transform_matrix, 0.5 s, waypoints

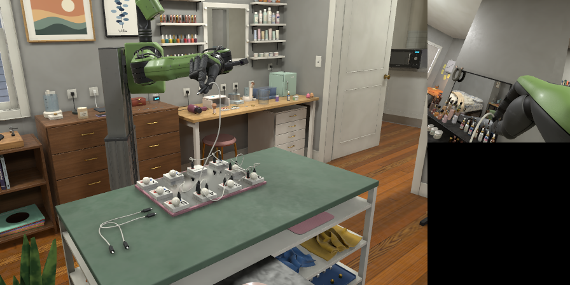R 296 -824 1292, -15 -73 -66, -49 -53 69, 0, tips 13 36 125, 16 59 126, 7 44 66, -10 42 59. Base. Camera 259 -1743 1415, 6 95 -29, 100 -7 -2
matrix: 0.858 -0.493 -0.146 0.296 -0.428 -0.526 -0.735 -0.824 0.285 0.693 -0.662 1.292; gripper: 0.000; thumb: 0.013 0.036 0.125; index: 0.016 0.059 0.126; middle: 0.007 0.044 0.066; ring: -0.010 0.042 0.059
base: 0.000 0.000 0.000

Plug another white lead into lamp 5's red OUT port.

matrix: 0.723 -0.676 0.143 0.340 -0.306 -0.499 -0.811 -0.812 0.620 0.542 -0.567 1.292; thumb: 0.015 0.045 0.122; index: 0.018 0.049 0.123; middle: 0.006 0.044 0.066; ring: -0.010 0.042 0.058
